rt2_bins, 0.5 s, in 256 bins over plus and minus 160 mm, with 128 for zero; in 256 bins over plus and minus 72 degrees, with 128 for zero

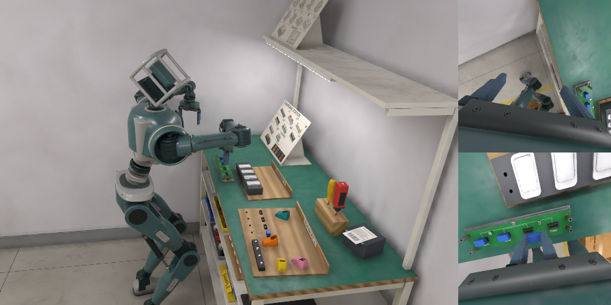R 403 27 78, 0 0 -100, -17 -99 0, 25. L 299 398 183, 1 0 -100, 72 -70 1, 110. Base. Camera -267 -1709 997, 33 84 -42, 94 -35 5

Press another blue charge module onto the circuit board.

0 128 138 118 128 128 128 255 128 128 128 128 128 128 0 128 128 128
